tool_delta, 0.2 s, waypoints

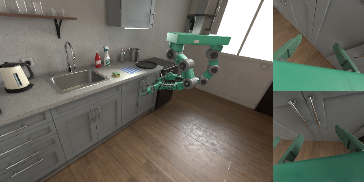R 294 721 1575, -71 58 41, 50 0 87, 104. L 123 781 1349, -81 57 13, 16 0 99, 104. Base. Camera 1506, 3 49 87, 100 -7 0

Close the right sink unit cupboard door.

done
